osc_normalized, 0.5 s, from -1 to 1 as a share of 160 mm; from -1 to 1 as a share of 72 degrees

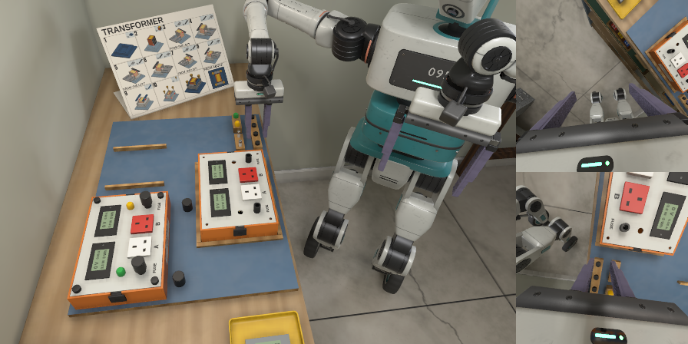R 260 -410 96, 0 0 -100, 57 -82 0, 38. L 439 22 293, 0 0 -100, 0 -100 0, 128. Base. Camera 1001 -63 771, -63 -29 -72, -45 89 4

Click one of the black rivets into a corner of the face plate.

[-0.110, -0.038, -0.159, 0.002, -0.001, 0.000, 0.41, 0.000, 0.000, 0.000, 0.000, 0.000, 0.000, -1.00, 0.000, 0.000, 0.000]
